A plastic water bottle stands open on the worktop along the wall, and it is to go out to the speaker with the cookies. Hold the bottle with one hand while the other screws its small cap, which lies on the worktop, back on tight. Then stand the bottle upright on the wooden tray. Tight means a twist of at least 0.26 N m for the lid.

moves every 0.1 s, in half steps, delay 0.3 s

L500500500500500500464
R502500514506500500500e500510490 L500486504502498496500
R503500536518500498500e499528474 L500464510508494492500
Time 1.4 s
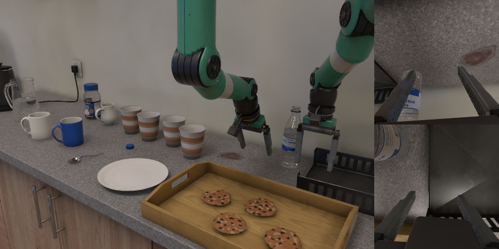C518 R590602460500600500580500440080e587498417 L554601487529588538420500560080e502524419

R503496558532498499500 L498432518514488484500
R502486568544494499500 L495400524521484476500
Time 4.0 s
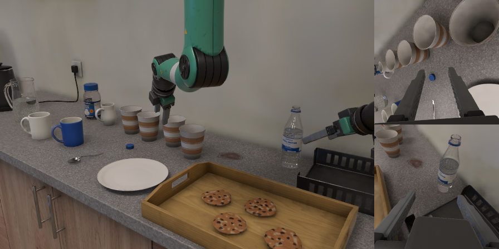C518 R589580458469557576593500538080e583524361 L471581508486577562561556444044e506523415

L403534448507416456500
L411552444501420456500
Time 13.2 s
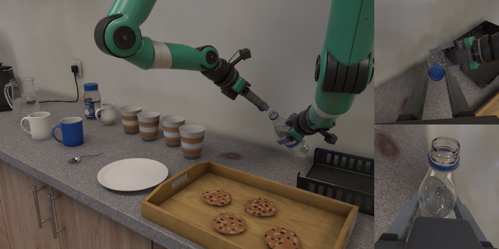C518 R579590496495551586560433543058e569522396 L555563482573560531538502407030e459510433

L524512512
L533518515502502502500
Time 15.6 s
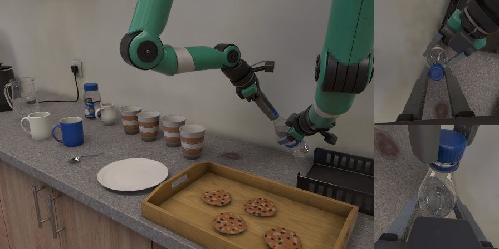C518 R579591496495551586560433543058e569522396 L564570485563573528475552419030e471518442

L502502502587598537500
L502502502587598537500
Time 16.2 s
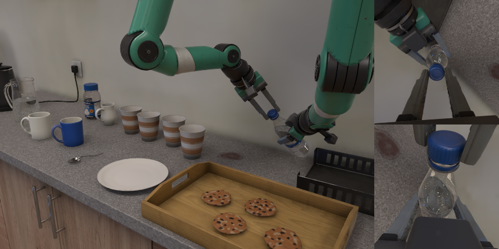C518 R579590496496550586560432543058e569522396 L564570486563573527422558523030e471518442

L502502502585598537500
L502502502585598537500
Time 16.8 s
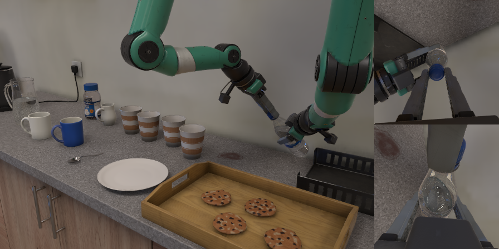C518 R579591496496551586560432543058e569522396 L564571486563573527477484596030e471518442

L502502502587598537500
L502502502587600537500
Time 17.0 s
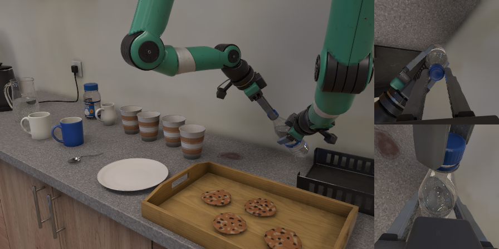C518 R579591496496551586560432543058e569522396 L564571486563573527510458590030e471518442

L502502502584598535500
L502502502574584531500
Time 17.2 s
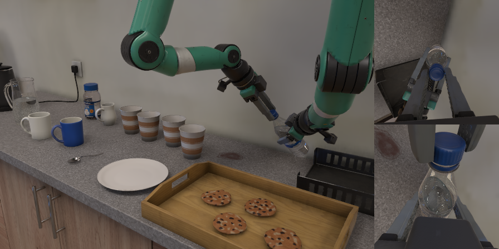C518 R579590496496551586560432543058e569522396 L564571486563573527540440569030e471518442

L502502502558566523500
L500502500537540515500
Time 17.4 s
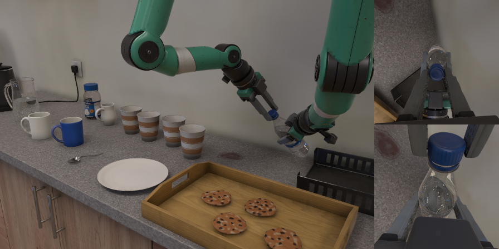C518 R579591496496551586560432543058e569522396 L564571486563573527564432536030e472518442

L500502500517520507500
hold
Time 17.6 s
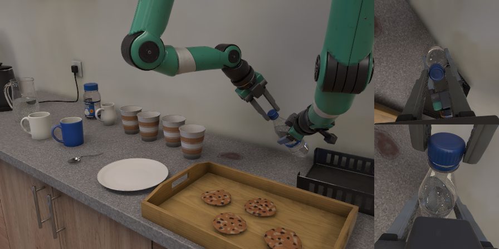C518 R579590496496550586560432542058e569522396 L564571486563573528574433507030e471518442

hold
hold
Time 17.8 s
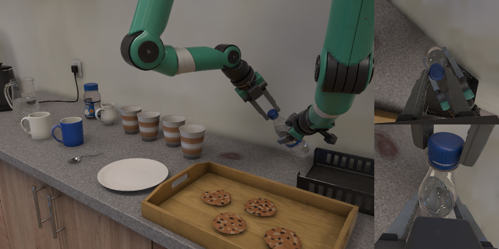C518 R579590496496550587561432542058e568522396 L564571486563573528576435497030e471518442

L502504502502502502517
hold
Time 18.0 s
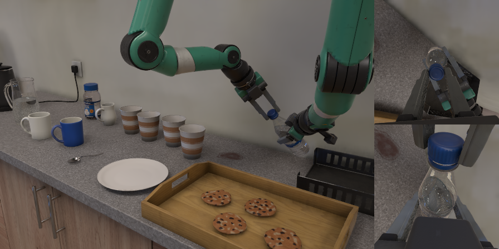C518 R579590496496550587561432542058e568522396 L564571486563573528576435497029e471518442

hold
hold
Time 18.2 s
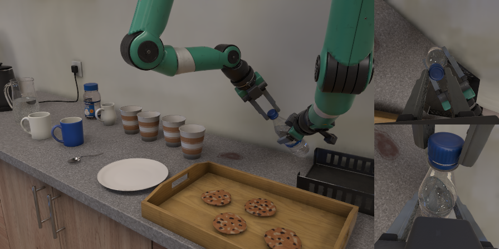C518 R579590496496550586561432542058e568522396 L564571486563573528576435497029e471518442

hold
hold
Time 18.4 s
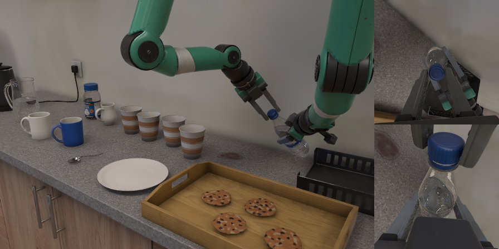C518 R579590496495550586560433543058e569522396 L564571486563573528576436496046e471518442

L498496498
L493492497
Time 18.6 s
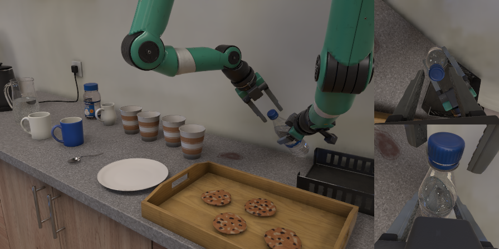C518 R579590496495551586560433543058e569522396 L564571486563573528577436496046e472518442

L486484502
R498498500 L480476513504496499500
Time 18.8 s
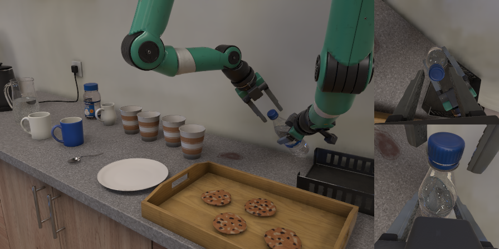C518 R579590496495551586560433543058e569522396 L564571486563573528577436496046e471518442

R484494500502496502500 L471468535510490496534
R464486502503492506500 L463466560516484496500
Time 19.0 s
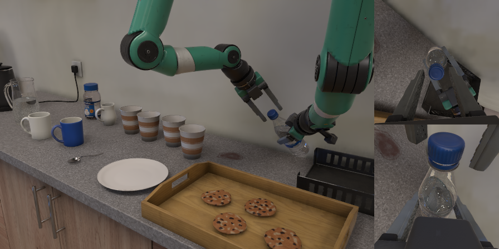C518 R579590496495551586560433543058e569522396 L563569486563573528576436496046e471518442

R435476500504488512500 L460466579520480497500
R404466497504482516500 L461470585522478499500
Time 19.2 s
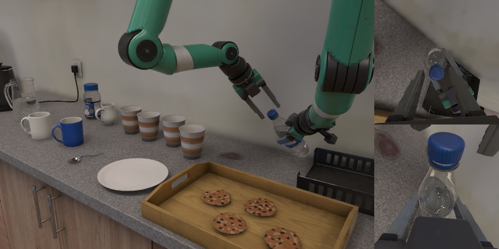C518 R578590496495550586560433543058e568522396 L561567488563572531576435496046e470517440

R377458489503476520500 L467478574520480499500
R361454477500472524500 L474486553514486500500
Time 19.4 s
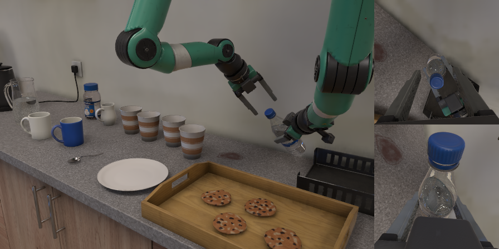C518 R573589496490549586561434545058e568522395 L558564494562569538575435497075e470516436

R357450464496472525500 L484492529508492499500
R357450451492472526500
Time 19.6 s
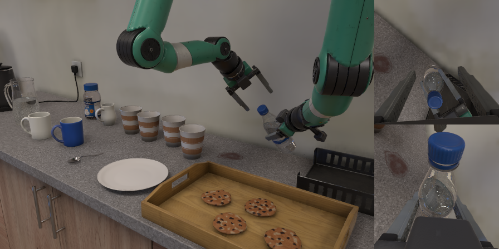C518 R563585496482548586561437548058e566523392 L554562502559566546576435497080e472516433

R361448437487472522500
R369448425485474521500
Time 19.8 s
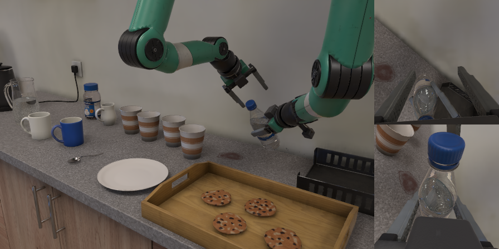C518 R550581493471547583562443554058e565523388 L553561505558565550576435497080e473516432

R377448414483478519500
R388450404481482519500
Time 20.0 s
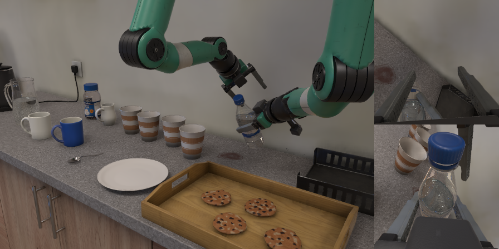C518 R538577488461548579561449561058e564523383 L552561505558564551575434498080e473516432

R397458397478486518500
R406470389476488518500
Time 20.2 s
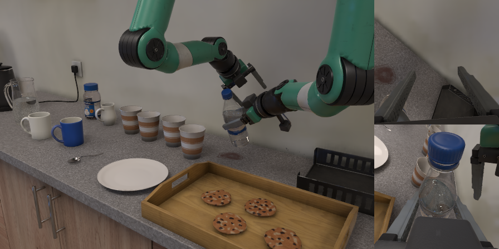C518 R526573480453549573559456568058e565523378 L552561505558564551575434498080e473516432

R411490382476486518500
R416510375474484518500
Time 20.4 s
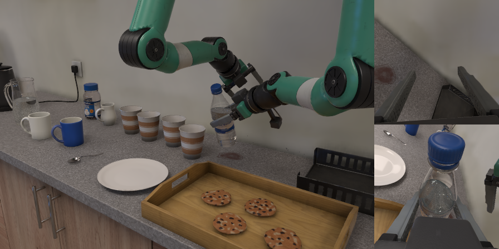C518 R517569471447552567558464573058e567523373 L552561505558564551575434498080e473516432

R423524370474482516500
R431532367474482514500
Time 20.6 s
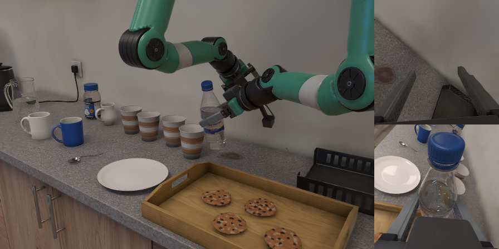C518 R509567461442553561557473578058e570522369 L552561505558564551575434498080e473516432

R444538373476482512500
R458544389478484512500
